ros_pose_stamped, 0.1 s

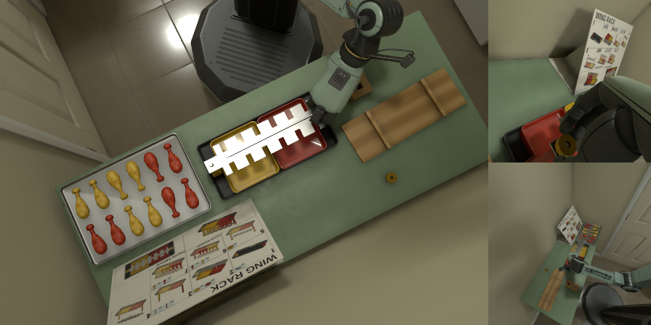R 417 303 1014, 0 0 -100, 96 -28 0, 32, tips 20 32 148, 31 81 150, 8 84 151, -14 48 79. Base. Camera 720 199 2028, -11 -5 -99, -31 95 -1
pose: {position: {x: 0.4171, y: 0.3032, z: 1.0142}, orientation: {x: 0.801, y: 0.599, z: -0.002, w: 0.001}}
gripper: {position: 0.0319}
thumb: {thumb_x: 0.0195, thumb_y: 0.0316, thumb_z: 0.1484}
index: {index_x: 0.0309, index_y: 0.0810, index_z: 0.1503}
middle: {middle_x: 0.0082, middle_y: 0.0842, middle_z: 0.1507}
ring: {ring_x: -0.0137, ring_y: 0.0485, ring_z: 0.0794}
base: {forward: 0.0000, left: 0.0000, turn_left: 0.000}

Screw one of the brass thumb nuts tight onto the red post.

pose: {position: {x: 0.4177, y: 0.3015, z: 1.0141}, orientation: {x: 0.707, y: 0.708, z: -0.001, w: -0.003}}
gripper: {position: 0.0333}
thumb: {thumb_x: 0.0192, thumb_y: 0.0309, thumb_z: 0.1491}
index: {index_x: 0.0309, index_y: 0.0809, index_z: 0.1503}
middle: {middle_x: 0.0083, middle_y: 0.0870, middle_z: 0.1514}
ring: {ring_x: -0.0137, ring_y: 0.0485, ring_z: 0.0795}
